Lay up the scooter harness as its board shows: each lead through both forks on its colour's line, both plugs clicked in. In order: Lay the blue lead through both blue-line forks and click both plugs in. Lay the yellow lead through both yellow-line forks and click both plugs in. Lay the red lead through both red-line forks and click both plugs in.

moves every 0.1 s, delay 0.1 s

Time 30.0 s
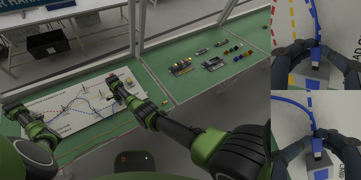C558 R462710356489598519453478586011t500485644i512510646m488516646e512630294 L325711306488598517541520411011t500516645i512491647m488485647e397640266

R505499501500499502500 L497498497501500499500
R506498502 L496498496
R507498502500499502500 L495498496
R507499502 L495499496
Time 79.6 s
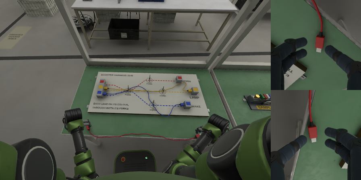C558 R608707287496598522465478591032t500475645i512524646m488524647e540655234 L408707301517597515415523453032t500525646i512476646m488477646e448654222

R500526501494500498500 L500526501496500506500
R500519500495499499500 L500519500496499503500
R500512500 L500512500
R500507499498500500500 L500507500
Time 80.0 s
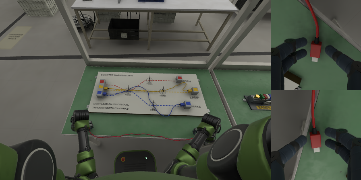C558 R608718288499599514465487593032t500475645i512524646m488524647e542655234 L408718301509599510413512451032t500525646i512476646m488477646e446655223

L500503499499500500500
hold
hold
hold
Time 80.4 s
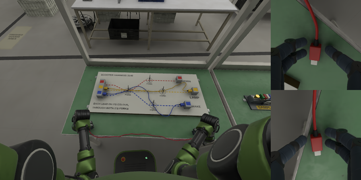C558 R608720288499599512465489593032t500475645i512524646m488524647e543655235 L408720302508599509414511451031t500525646i512476646m488477646e445655224

R499501500t500505500i500495500m500495500 L500501499t500495500i500505500m500504500
hold
R499502499t500505500m500495500 Lt500495500m500504500
Rt500500499i500495500m500495500 Lt500495500i500505500m500505500
Ri500495500m500495500 L500501500t500495500i500505500
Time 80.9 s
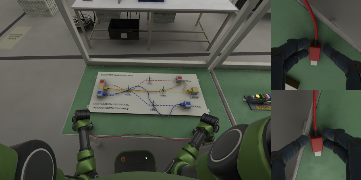C558 R608720288499599512465489593025t500477646i512520646m488519647e543655235 L408720302508599508414511451023t500521645i512480646m488480646e445655224

Rt500499500m500495500 Lt500495500m500504500
Ri500495500m500495500 Lt500498500i500505500m500502500
Rt500499501i500495500m500495500 Lt500501500i500505500m500499500
Rt500499500i500495500m500495500 Li500505500
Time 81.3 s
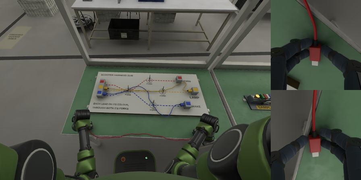C558 R608721288499599512465489593021t500477645i512515646m488514647e543655235 L408720302508599508414511451016t500517646i512485646m488482647e445655224

Ri500495500m500495500 Li500505500
Ri500495500m500499500 Lt500500501i500501500m500501500
Ri500495500 Lt500492497i500506497m500507498
Ri500495500 Lt500484493i500512494m500513495
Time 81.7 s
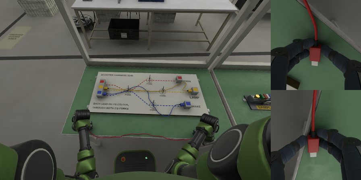C558 R608721288499599512464489593017t500476645i512509647m488511647e543655235 L408720302508599508414511451015t500517645i512488647m488482647e445655224

Rt500503499i500498499m500495498 L500501499t500478489i500517492m500517493
Rt500512496i500492496m500488495 Lm500517493
Rt500520492i500487492m500483492
Rt500522491i500486492m500483492
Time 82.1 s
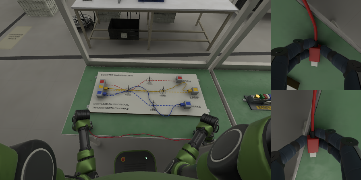C558 R608721288499599512464489593015t500476645i512507647m488510647e543655235 L408720302508599508414511451011t500515644i512489646m488483646e445655224

R500500500t500521492
hold
hold
R500498500501500500500 L500498500
R500495501502500501500 L500495500501500499500
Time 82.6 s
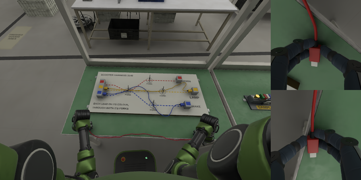C558 R608721287499599512465489593012t500478644i512505645m488509646e543655235 L408720302508599509414511451011t500514644i512489646m488483646e445655224

R501488503505500502500 L500489500503499497500
R503482506507500502500 L500483501505497494500
R506479512508501503500 L502480503507492493500
R508479518509502503500 L503479505508487493500
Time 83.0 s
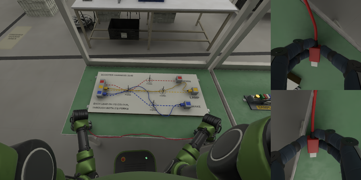C558 R608717289497599517465484592011t500478644i512505645m488509646e542655235 L408717302512599512415516450011t500514644i512489646m488483646e446655223

R511479525509503503500 L505480507508482494500
R513481529509503502500 L507481508509480494500
R514481532509504502500 L507482509509479494500
R513482533509504502500 L507482509509478494500
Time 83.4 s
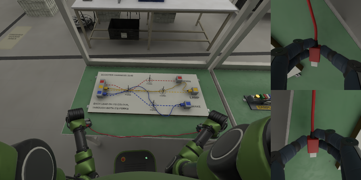C558 R612711297495596526468474591011t500478644i512505645m488509646e546656238 L410710305515596524427527437011t500514644i512489646m488483646e447655223

R513481533509504502500 L507482509509478494500
R513481533509504503500 L507482509509477494500
R513481532509504503500 L507482509509478494500
R514481533509504503500 L507482509509478494500
